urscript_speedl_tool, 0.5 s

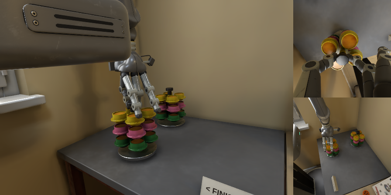R -60 147 576, 0 100 0, 51 0 -86, 22, tips 0 -25 175, 30 108 170, 0 20 178, -30 100 174. Camera 324, -2 22 98, 100 8 0

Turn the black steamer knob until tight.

speedl(in_tool([0.000, 0.001, -0.022, 0.00, 0.00, 0.00]), a=5)
rq_move(244)
set_thumb([0.000, 0.000, 0.000])
set_index([0.000, 0.000, 0.000])
set_middle([0.000, 0.000, 0.000])
set_ring([0.000, -0.006, 0.002])
